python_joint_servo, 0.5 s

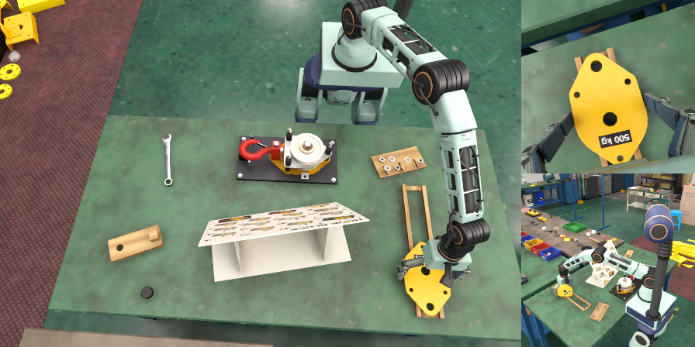R joints -22 68 -4 57 0 44 20, 703 222 12, 21 1 -98, 0 -100 -1, 138. Torso joints 432. Base. Camera 920 -227 1096, -44 -5 -90, -7 100 -2
arm.servo_j([-0.378, 1.192, -0.072, 0.991, 0.003, 0.762, 0.353])
arm.gripper.move(0.138)
torso.move(0.432)
base.move(0.000, 0.000, 0.000)

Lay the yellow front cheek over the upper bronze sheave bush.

arm.gripper.move(0.122)
